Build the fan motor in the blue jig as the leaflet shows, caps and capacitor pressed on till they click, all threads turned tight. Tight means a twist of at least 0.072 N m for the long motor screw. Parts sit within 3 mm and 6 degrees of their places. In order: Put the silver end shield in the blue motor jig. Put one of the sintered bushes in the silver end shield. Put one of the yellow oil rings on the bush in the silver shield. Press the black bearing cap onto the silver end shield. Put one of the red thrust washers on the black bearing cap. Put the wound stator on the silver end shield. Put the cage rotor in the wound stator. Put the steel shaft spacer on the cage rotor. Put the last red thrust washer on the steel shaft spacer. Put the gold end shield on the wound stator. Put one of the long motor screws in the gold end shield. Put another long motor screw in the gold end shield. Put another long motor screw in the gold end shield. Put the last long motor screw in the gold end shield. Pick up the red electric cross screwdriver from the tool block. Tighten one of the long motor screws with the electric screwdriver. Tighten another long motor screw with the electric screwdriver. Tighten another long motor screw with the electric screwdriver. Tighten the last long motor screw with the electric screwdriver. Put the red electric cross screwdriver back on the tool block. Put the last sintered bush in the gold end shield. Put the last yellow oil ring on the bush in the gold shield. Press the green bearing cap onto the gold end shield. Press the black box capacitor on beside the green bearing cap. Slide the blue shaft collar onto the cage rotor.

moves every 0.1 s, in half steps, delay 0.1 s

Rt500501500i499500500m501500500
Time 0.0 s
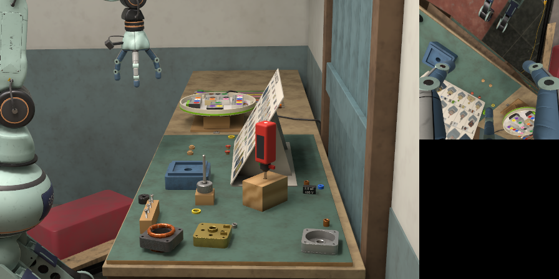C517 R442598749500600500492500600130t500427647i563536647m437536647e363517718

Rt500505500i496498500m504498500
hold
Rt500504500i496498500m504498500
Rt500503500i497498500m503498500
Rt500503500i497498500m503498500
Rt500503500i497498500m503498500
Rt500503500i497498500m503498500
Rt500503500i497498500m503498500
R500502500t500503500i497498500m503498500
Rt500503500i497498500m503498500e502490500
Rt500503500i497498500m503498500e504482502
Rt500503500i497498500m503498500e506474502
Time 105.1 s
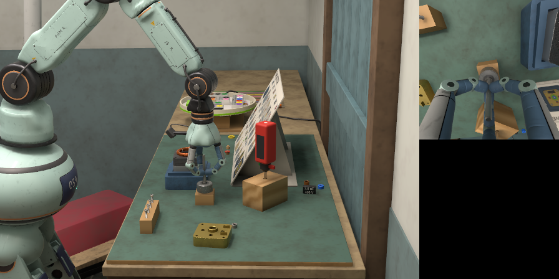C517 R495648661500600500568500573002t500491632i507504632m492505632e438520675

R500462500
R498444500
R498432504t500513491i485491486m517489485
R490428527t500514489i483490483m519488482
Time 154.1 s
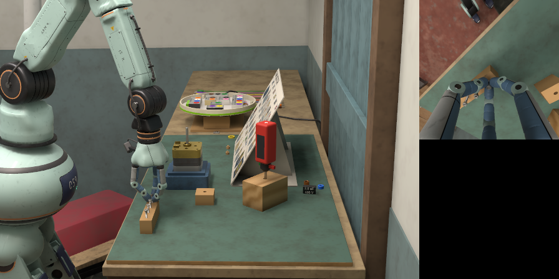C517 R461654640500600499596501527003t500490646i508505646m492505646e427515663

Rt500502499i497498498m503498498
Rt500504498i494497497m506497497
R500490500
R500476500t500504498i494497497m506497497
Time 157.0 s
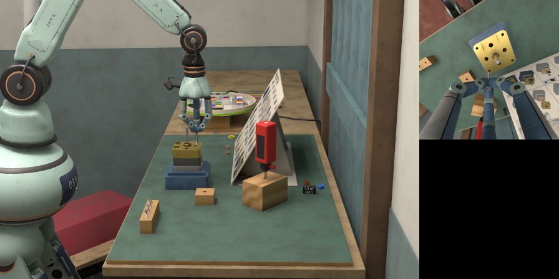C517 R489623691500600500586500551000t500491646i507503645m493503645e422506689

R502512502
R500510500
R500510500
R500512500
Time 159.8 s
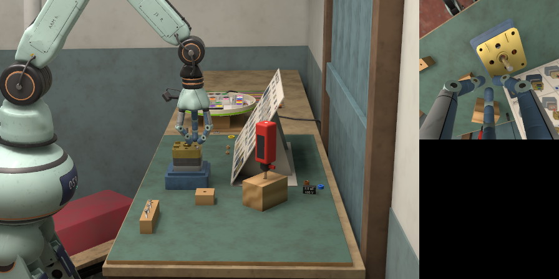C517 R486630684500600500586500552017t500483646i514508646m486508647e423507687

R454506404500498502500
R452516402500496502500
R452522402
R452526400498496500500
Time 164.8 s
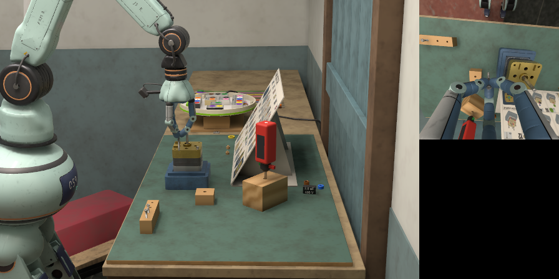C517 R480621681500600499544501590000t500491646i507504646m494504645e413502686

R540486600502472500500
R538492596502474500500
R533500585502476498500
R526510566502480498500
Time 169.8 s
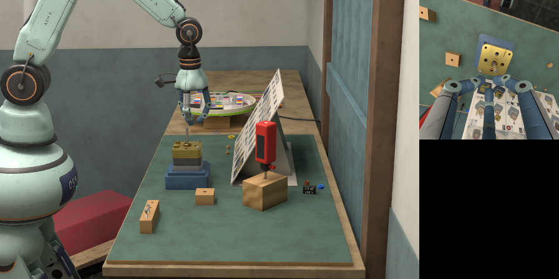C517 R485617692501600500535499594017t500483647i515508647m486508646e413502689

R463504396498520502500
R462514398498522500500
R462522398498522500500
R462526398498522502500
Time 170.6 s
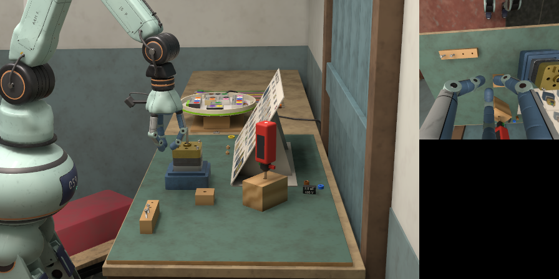C517 R470624650500600501561499579018t500483647i515509647m485508646e412502676

R467552411498522502500
R469558419498520502500
R476560434498518500500
R484554452498514500500
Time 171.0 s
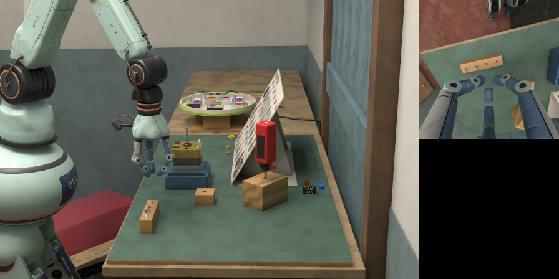C517 R462637629500600501574500567018t500483647i515509647m485508646e418509662

R492540475498510500500
R495526490498506500500
R498514498
hold
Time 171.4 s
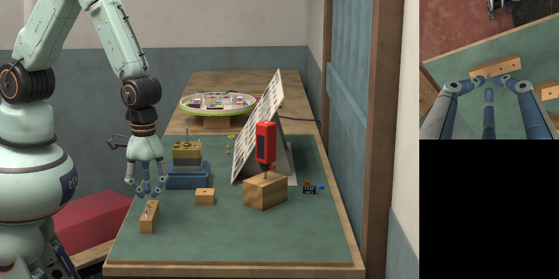C517 R460645624500600500578500562018t500483647i515509647m485508646e421512658

hold
hold
hold
R500508500
R500520500
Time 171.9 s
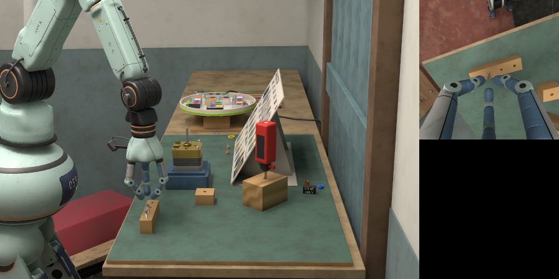C517 R460646624500600500578500562018t500483647i515509647m485508646e421513658

R502532500
R502536500
R500530500
R500518500
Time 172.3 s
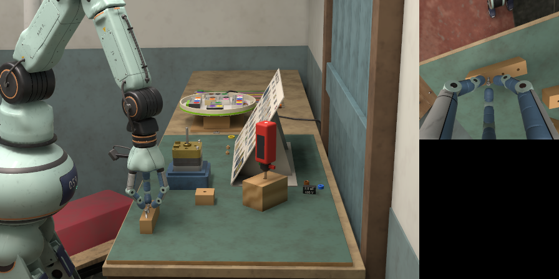C517 R460653624500600500578500562018t500483647i515509647m485508646e425516655

R500508500
hold
hold
Rt500505500i495497500m504498500
hold
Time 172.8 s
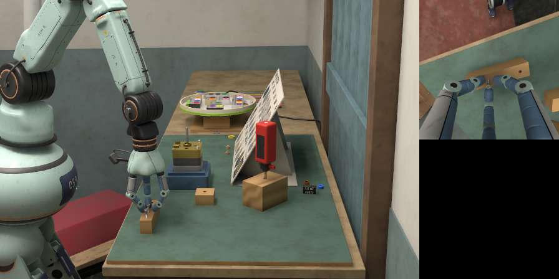C517 R460654624500600500578500562017t500484647i514508647m486508646e425517655

Rt500505500
Rt500504500i496498500m504498500
Rt500502499i497498498m503499499
Rt500505498i492496496m507496497
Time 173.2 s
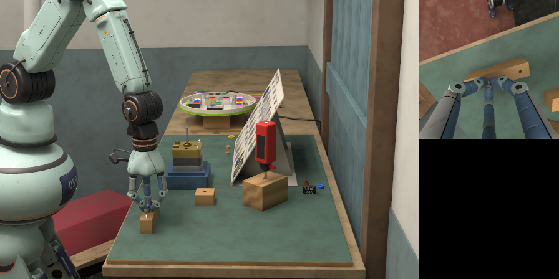C517 R460654624500600500578500562005t500490647i509505647m490506646e425517655

Rt500502499i498499499m501499499
Rt500504499i495497498m504498498
R500492500t500504498m505497497
R500476500i495497497
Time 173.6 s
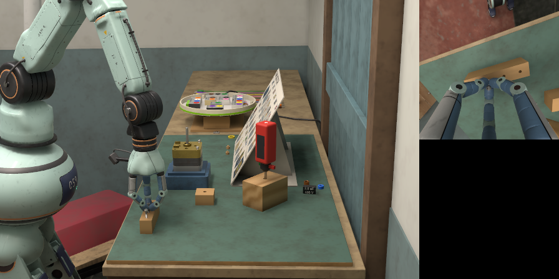C517 R460653624500600500578500562001t500491646i506504645m492505645e425517655

R500458500
R498442500
R501436514
R506438543
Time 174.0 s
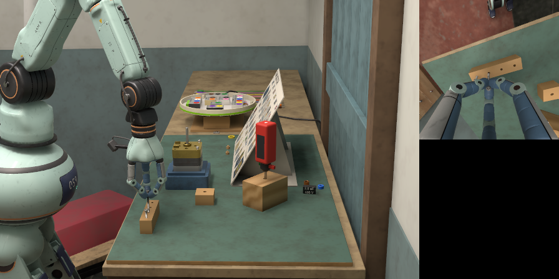C517 R460642625500600500578500562000t500492645i506504645m492504645e419510660

R514446571
R516456590
R518462600
R517466606
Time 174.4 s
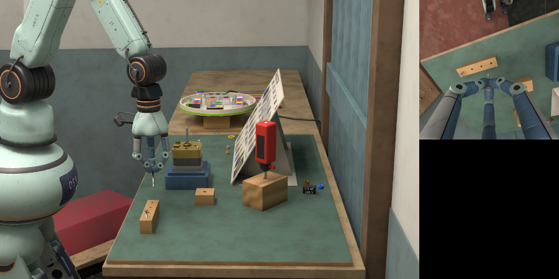C517 R464631644500600499578501562000t500492645i506504645m492504645e413503672

R519470606
R519474608
R519476608
R519478608504500500500
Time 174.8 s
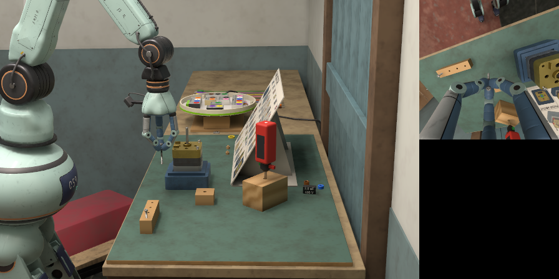C517 R467625667500600499578501562000t500492645i506504645m492504645e409500682

R519480610
R521482610
R519484608
R519488604
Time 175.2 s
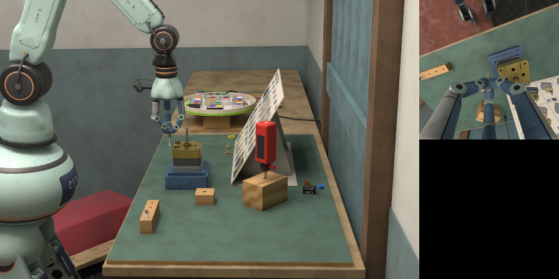C517 R471621690500600499578500562000t500492645i506504645m492504645e407499689

R516496592
R514502575
R510508551
R506516525
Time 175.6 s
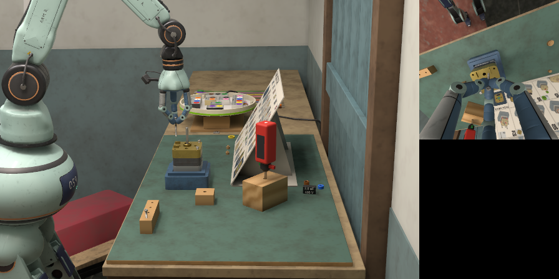C517 R474621707500600499578501562000t500492645i506504645m492504645e410500694

R503516508
R502508502
hold
hold
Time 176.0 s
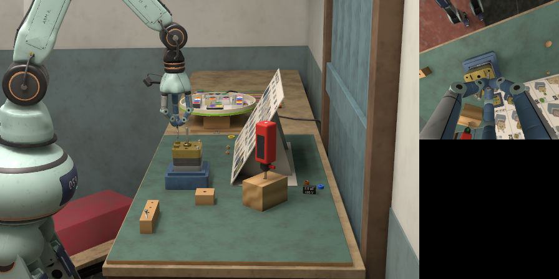C517 R474623708500600500578500562000t500492645i506504645m492504645e412501695

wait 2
R500502500
R498506500
R498510502
R498510502
R500510502
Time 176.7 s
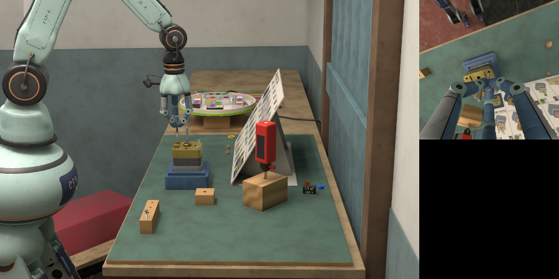C517 R474625708500600500578500562000t500492645i506504645m492504645e413502695

R500512500
R500512500
R500512500
R500508500
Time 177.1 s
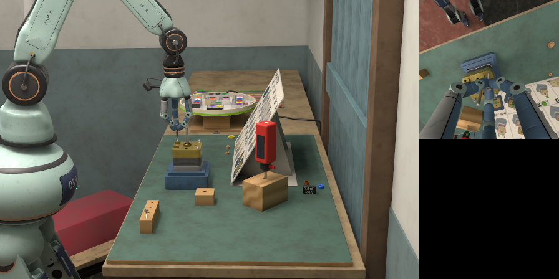C517 R474627708500600500578500562000t500492645i506504645m492504645e414502695

R500504500
hold
hold
hold
R500508498t500503499i497498499m502499499
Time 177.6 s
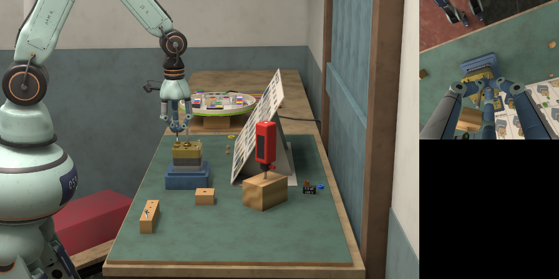C517 R474628708500600500578500562000t500492645i506504645m492504645e415503695

R500518498t500502500i499499500m501499500
R500524500t500501500m501500500
R500522500i499499499m501500500
R500518500m500499500
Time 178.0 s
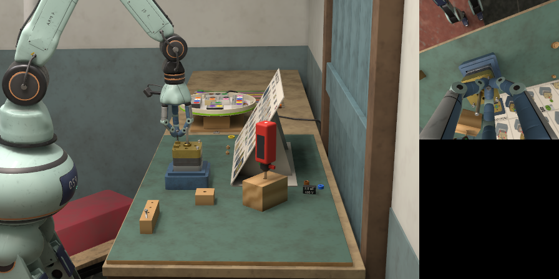C517 R474632708500600500578500562002t500491646i507504646m491505646e418504696

R500512500t500500499i500500499
hold
R500502500m501500500
Ri500500501
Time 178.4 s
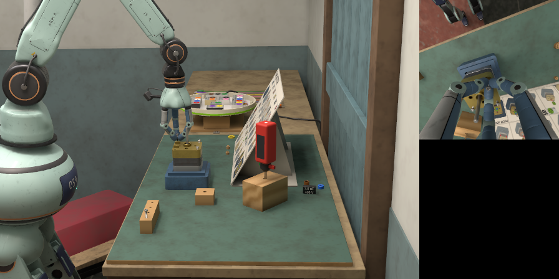C517 R474634708500600500578500562003t500491646i507504645m491505646e419505696

Rt500500501
hold
Rt500501500i500500499m500499500
R500500500500502500500t500499499i501500499m499500500
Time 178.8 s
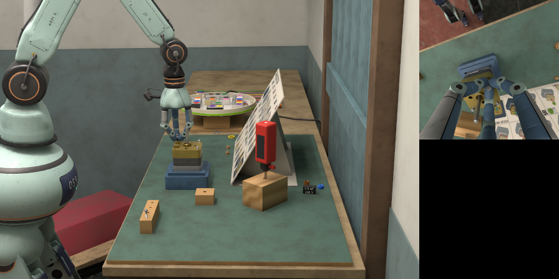C517 R474634708500600500578500562003t500490647i507504646m491505646e419505696

Rt500497499i503502499m497502500
R500496500500500500500t500494500i504503500m495503500
R500484500i505503500
R500470498t500496501i504502501
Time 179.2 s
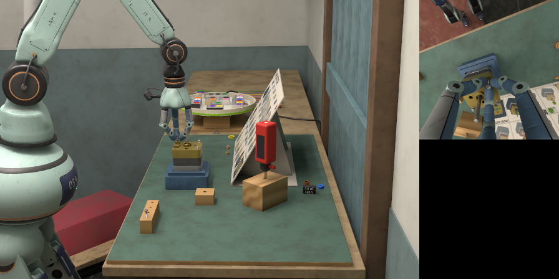C517 R474633708500600500579500562012t500486646i511507645m487507646e418504696

R499452494500498500500i503502501m498501500
R497440486i502501501
R491444459500496500500t500499500
R488456429500494500500
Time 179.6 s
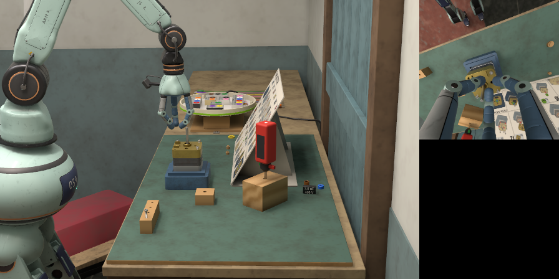C517 R473621704500600500577500563016t500484647i514508646m486508646e409500693

R486476408500494500500i501500500
R484492400498494500500
R485504396498494502500
R483512396498494502500
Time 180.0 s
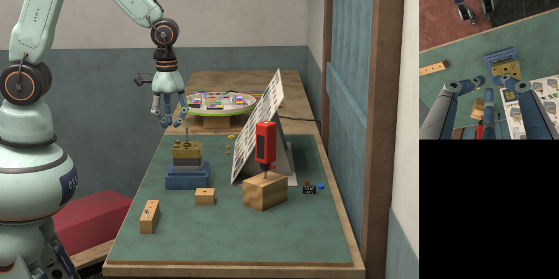C517 R470618683500600501574499567017t500483646i514508646m485508646e405498687

R483520396498494500500
R485522396498496500500
R485526398498496500500
R484530400498494500500
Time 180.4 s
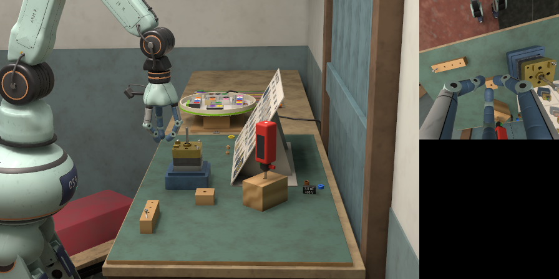C517 R466623661500600501572499570017t500483646i515508646m485508646e407500680

R484532400498494500500
R484536402498494502500
R484540400498494502500
R486540402498494500500
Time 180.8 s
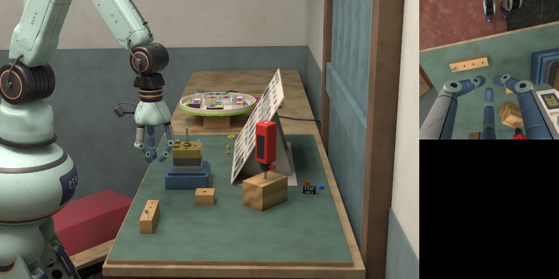C517 R463630639500600501568499573017t500483646i515508646m485508646e413504670

R486544406498494500500
R487548413496494500500
R490546429
R492540447498496500500
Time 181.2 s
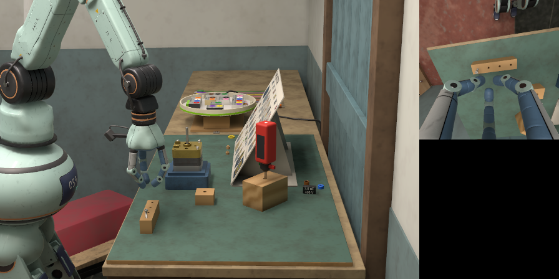C517 R460640621500600500566500575017t500483646i515508646m485508646e418511658

R495532469
R497524486
R499512494
hold
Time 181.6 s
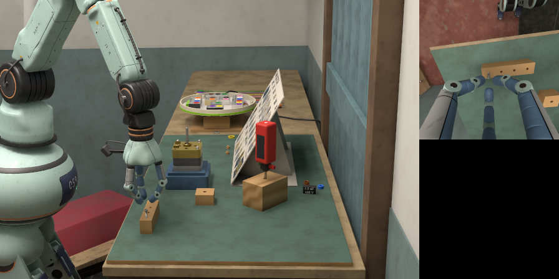C517 R460645616500600500565500576017t500483646i515508646m485508646e421514654

hold
R500500502
hold
hold
hold
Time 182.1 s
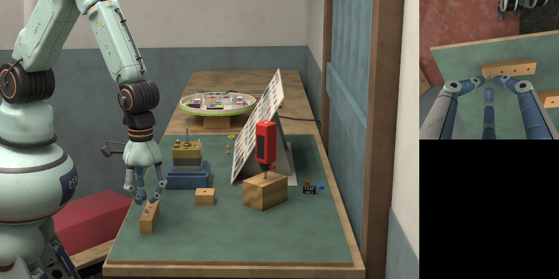C517 R459645616500600500565500576017t500483646i515508646m485508646e421514654

R500510500
R502522502
R502532502
R502536500
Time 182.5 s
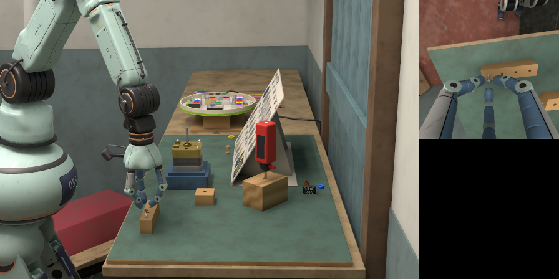C517 R460649617500600500565500576017t500483646i515508646m485508646e423516652

R500530500
R500520500
hold
R500502500
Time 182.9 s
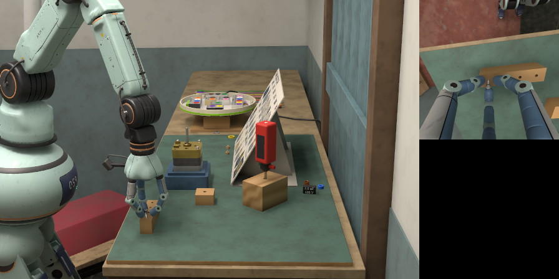C517 R460654617500600500565500576017t500483646i515508646m485508646e425519650

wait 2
Rt500505500i496498500m504498500
hold
Ri496498500
Rt500504500i496498500m504498500
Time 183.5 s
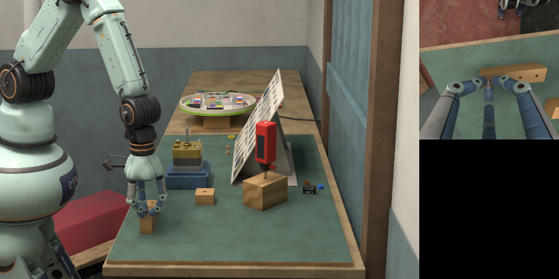C517 R460654617500600500565500576010t500488646i511506646m489506646e425519650

Rt500503499i496498498m503498498
Rt500502500i498499500m502499500
Rt500503499i496498498m504498498
Rt500500501i500500501m501500501
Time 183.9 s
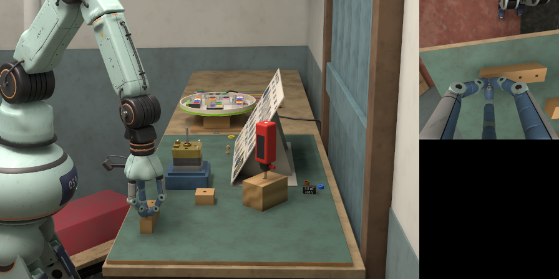C517 R460654617500600500565500576003t500491646i508505646m491505646e425519650

Rt500502499i497498499m502499499
Rt500504498i495497497m505497497
R500492500
R500478500t500505498i494497497m505497497
